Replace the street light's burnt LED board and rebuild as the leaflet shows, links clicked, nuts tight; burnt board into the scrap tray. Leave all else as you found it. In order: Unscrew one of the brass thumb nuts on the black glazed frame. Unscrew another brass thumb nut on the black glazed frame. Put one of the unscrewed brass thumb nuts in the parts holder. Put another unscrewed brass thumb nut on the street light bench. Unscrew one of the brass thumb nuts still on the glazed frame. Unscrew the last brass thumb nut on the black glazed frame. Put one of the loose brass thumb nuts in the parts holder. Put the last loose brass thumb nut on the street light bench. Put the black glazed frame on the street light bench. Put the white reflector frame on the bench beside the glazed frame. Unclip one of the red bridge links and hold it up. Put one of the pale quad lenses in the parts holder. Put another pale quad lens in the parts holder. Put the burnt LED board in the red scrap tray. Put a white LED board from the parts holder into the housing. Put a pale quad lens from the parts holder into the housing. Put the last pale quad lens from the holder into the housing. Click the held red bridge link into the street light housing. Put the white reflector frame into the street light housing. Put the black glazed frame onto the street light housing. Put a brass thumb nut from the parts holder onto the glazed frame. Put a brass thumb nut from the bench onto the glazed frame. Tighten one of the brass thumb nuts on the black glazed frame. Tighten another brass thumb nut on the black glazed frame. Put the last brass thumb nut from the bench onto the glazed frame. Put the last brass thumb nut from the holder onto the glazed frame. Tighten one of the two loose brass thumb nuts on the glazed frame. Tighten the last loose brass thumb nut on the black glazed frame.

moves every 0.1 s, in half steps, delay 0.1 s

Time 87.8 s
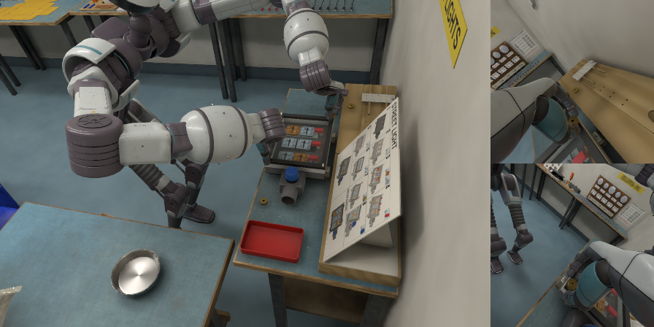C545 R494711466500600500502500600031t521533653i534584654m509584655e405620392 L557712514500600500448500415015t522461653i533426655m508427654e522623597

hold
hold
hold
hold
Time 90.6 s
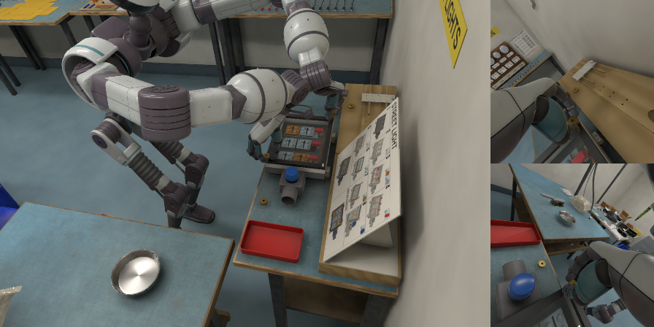C545 R495711466500600501412501452010t530543652i533570653m508576654e440618414 L557712514500600500448500415015t520461652i534427654m509425654e522622596

R496498507500378498500t494517494i499495498m499488495 Li497516494
R492498508500378498500e464468480
R490498509500380498500e446466464
R489498507501380498500t490512496i500496499m500489496e429470456
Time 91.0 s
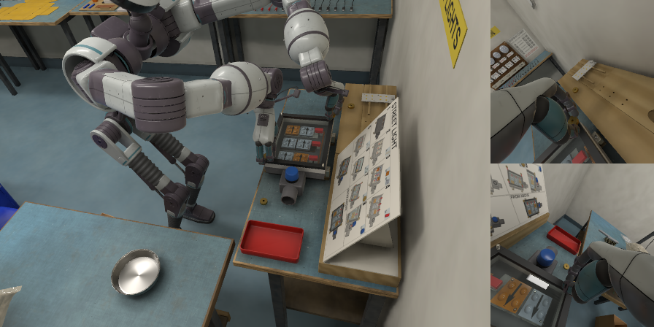C545 R496711466499600500481500402000t534551650i532567652m508574654e437612413 L557712514500600500448500415015t520461653i534426654m509426654e522622596

R487498505501380498500i499495499e406480437
R486500501502380500500i499494499m500489496e389494429
R485500499502382500500t490511496i499493498m499488495e376502426 Lt504486496i498513495m500502499
R487500497504386499500e369510428 Lt504483495i497514495m500503499
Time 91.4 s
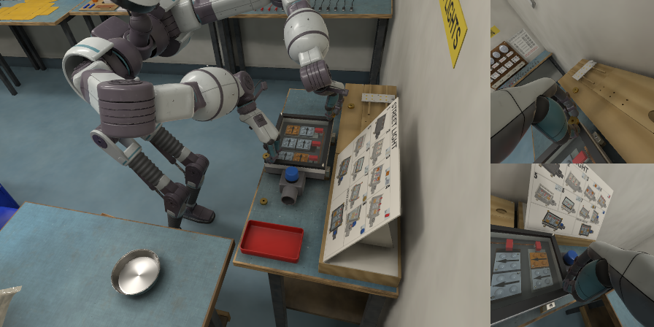C545 R496711467499600499562499422000t535553650i532568653m509573654e421607403 L557712515500600500448500415015t521461653i534427654m509426654e522622597

R486498493504396499500t489512496i499492498m499488495e375512438 Lt505480494m500504498
R487496491506406499500e392506455 Lt505479493i497515494m500505498
R491494490506422499500t489512495
R493494487504456499500t489513495i498491497m499486494
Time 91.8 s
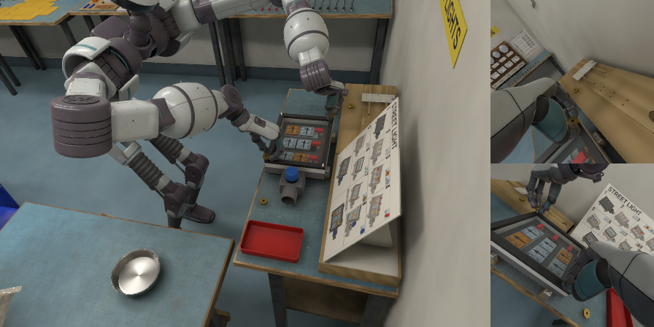C545 R496710468500600498599500487000t536553650i533568654m509574655e400607393 L557712515500600500448500415015t521462653i533426654m509426654e521622597

R495496487504486499500 L500498498500500500500
hold
hold
Rt493511496m499486494
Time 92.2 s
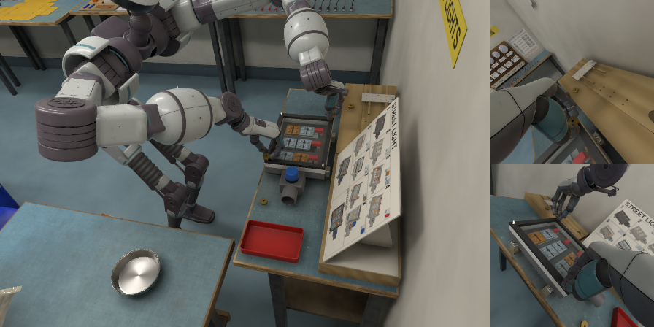C545 R495710468500600499600500507000t536554650i533569654m509574655e394607392 L557712515500600500448500415015t521461652i534427654m509426654e522622597

Rt491502498i500498498m500495497
R498500499502500500500t491487501i501508500m501515503
R500500502t491480503i501514501m501521505
Rt494481503m500517503 Lt504481494i497517494
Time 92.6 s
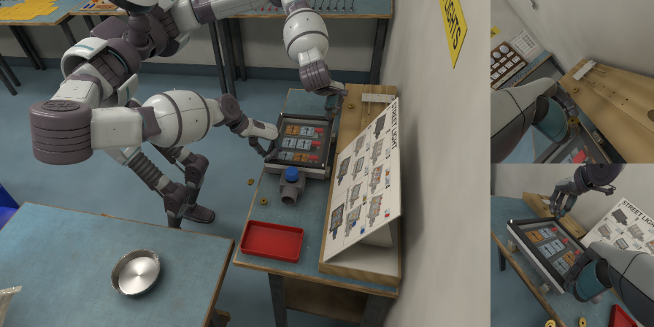C545 R494710466501600500600499507000t527552650i533570653m509566651e393607391 L557712514500600500448500415014t521461652i534426654m509425654e522622596

hold
hold
hold
Rt500499500
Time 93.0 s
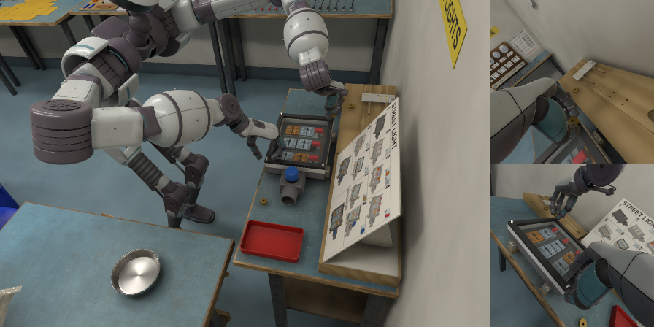C545 R494710466501600500600499507029t521534653i533583655m509583654e393607391 L557712514500600500448500415014t521461652i535427654m509425654e522622597

hold
hold
hold
R500506502
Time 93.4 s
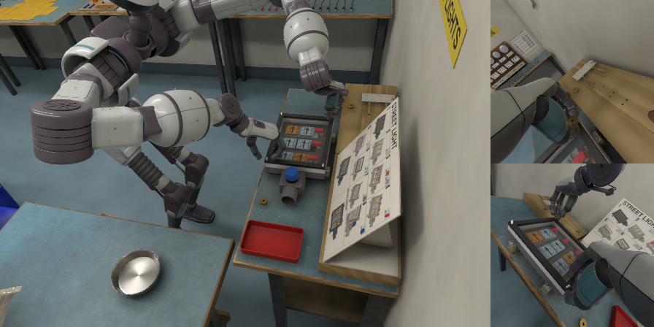C545 R495710467501600500600499507030t521533653i533583655m509583654e393607391 L557712514500600500448500415014t521461652i535427654m509425654e522622597

R500510502e500518494
Re501520496
hold
hold
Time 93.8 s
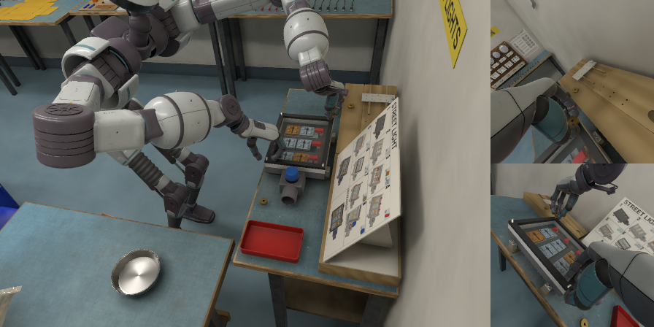C545 R495711467501600500600499507030t521533653i533583655m509583654e393610390 L557712514500600500448500415014t521461652i535427654m509425654e522622597

hold
hold
hold
hold
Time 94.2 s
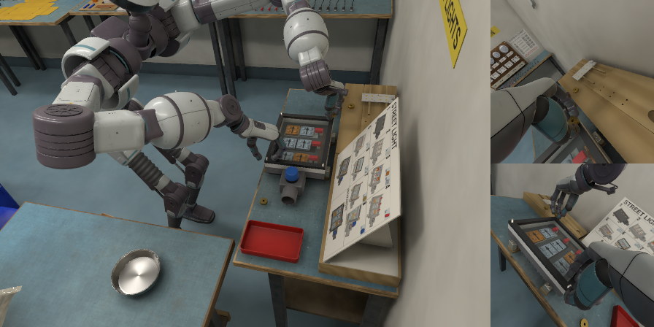C545 R495711467501600500600499507030t521533653i533583655m509583654e393610390 L557712514500600500448500415014t521461652i535427654m509425654e522622597

hold
hold
hold
hold
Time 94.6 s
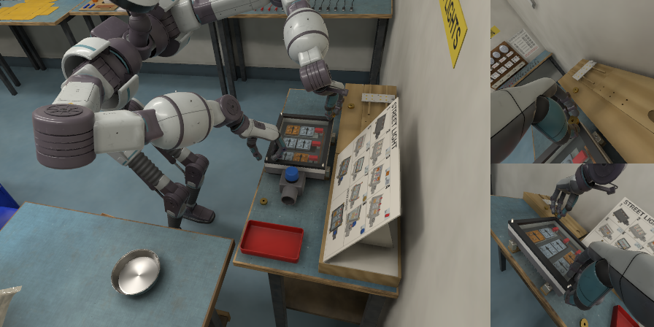C545 R495711467501600500600499507030t521533653i533583655m509583654e393610390 L557712514500600500448500415014t521461652i535427654m509425654e522622597

hold
R500482500t500498500i500502500m500502500e491506496 L500484500
R500466500500502500500e484516492 L500468500t506481494i495517493
R500458500500516500500i500502500e487528489 L500458500500504500500
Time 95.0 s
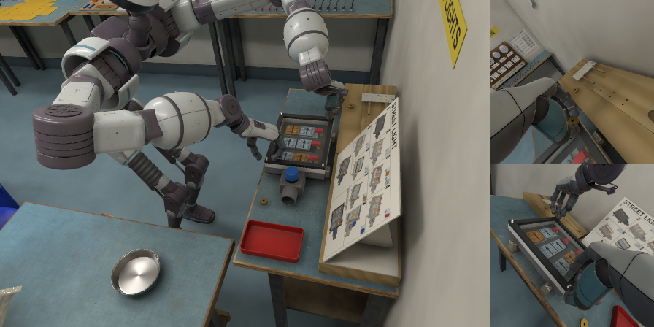C545 R495711467501600500600499507030t521533653i533583655m509583654e392610390 L557712514500600500448500415014t521461652i535427654m509425654e521622597

R498462500500536500500e502522493 L501460504500514500500
R489468499500564500500e529500509 L513464519500540500500
R481472497498586500500e553478522 L524470537500568500500
R472482497498600500500e574470533 L539482565498590500500t503480494m500503499
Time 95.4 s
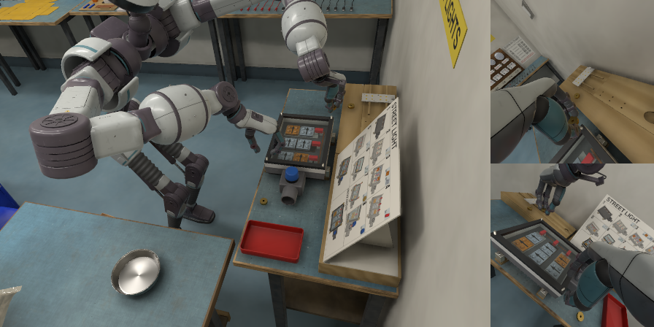C545 R494702466500600501598500481034t521531653i533585655m509585654e392614389 L558703515500600500437500423015t523462652i533426655m509426654e520616602

R470488495498604500500e589470544 L551492582498604500500e467496673
R468494494497600503500e592476545 L555498587498606500500e454514680
R467498490495594503500e584478547 L551500582498600500500e449522669
R466500488495584503500e571472546 L547500573498588499500e446518639
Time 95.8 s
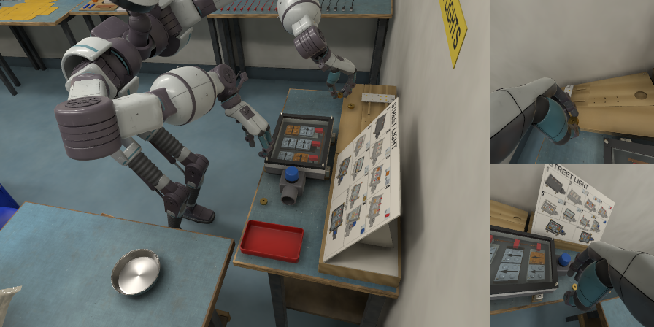C545 R488699465502600502568500426034t521531653i533585655m509585654e407609395 L566700528500600501404500473015t522462652i533426654m509426654e515615633

R470500489497574503500e555478538 L540498562496576499500e452514607
R473500490497566503500e542490527 L534498555496568499500e460518586
R475502490497562503500e533500518 L534500553496564501500e465522568
R477502491499556502500e526502514 L533502550498560500500e471522548
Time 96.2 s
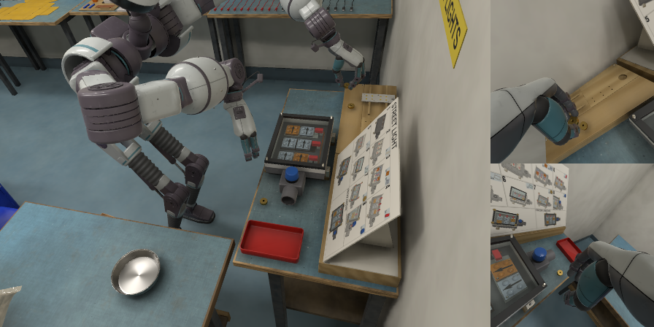C545 R481699463502600501510501401034t521531653i533585655m509585654e417606402 L576700543500600501408499539015t522462652i533426654m509426654e506618656

R480502493499552504500e518488516 L531504544498554500500e482522537
R480500493499550502500e516470523 L529504540498552500500e488524528
R480500493499552502500e510474516 L526504539498552500500e495538522
R478500493499554502500e506492507 L523514533496554501500e504562516
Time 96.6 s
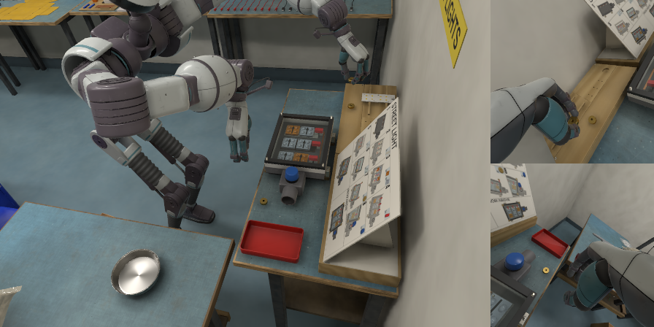C545 R476699461501600500472501404034t521531653i533585655m509585654e421604405 L583701552500600501431499572015t522462652i533426654m509426654e502622664

R475500492500556502500e500506498 L517528527498558500500e509570502
R477500489500556502500e494510493 L515538521499560502500
R477500489500560502500e489506490 L513540517499562502500t503480494
R470502487500570502500e482510486 L509554510500568502500
